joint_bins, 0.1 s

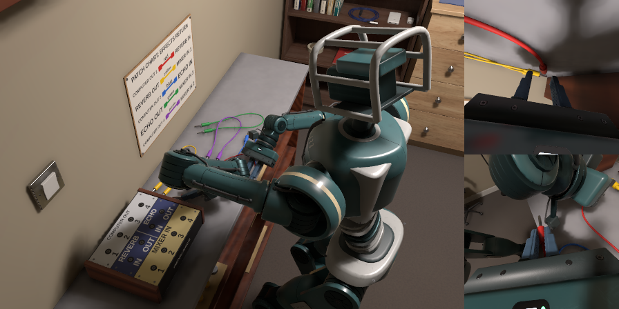R joints 36 35 -56 122 76 -57 151, 331 39 64, -4 82 -56, 100 5 0, 13. L joints 98 20 -132 117 38 -93 -38, 479 174 30, 71 42 -57, -50 86 0, 35. Torso joints 376. Base. Camera -194 822 1078, 43 -58 -69, -81 -59 -1

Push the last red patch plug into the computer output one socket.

128 128 128 128 128 128 128 0 127 128 127 127 127 128 129 82 128 128 128 128
